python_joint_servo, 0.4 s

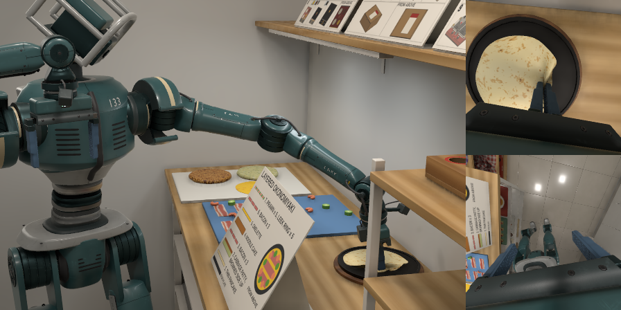R joints 127 43 -92 118 -55 97 -103, 323 -141 398, 0 0 -100, 0 -100 0, 110. L joints 70 57 -94 42 -90 60 -137, 505 612 33, 10 17 -98, 83 -56 -1, 4. Torso joints 486. Base. Camera 1476 -542 711, -79 56 -25, 58 82 0
right.servo_j([2.221, 0.753, -1.606, 2.066, -0.956, 1.698, -1.795])
right.gripper.move(0.110)
left.servo_j([1.223, 0.999, -1.645, 0.731, -1.569, 1.049, -2.385])
left.gripper.move(0.004)
torso.move(0.486)
base.move(0.000, 0.000, 0.000)

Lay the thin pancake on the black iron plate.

right.servo_j([2.220, 0.751, -1.606, 2.064, -0.956, 1.698, -1.795])
left.servo_j([1.222, 0.957, -1.639, 0.686, -1.563, 1.050, -2.391])
left.gripper.move(0.028)
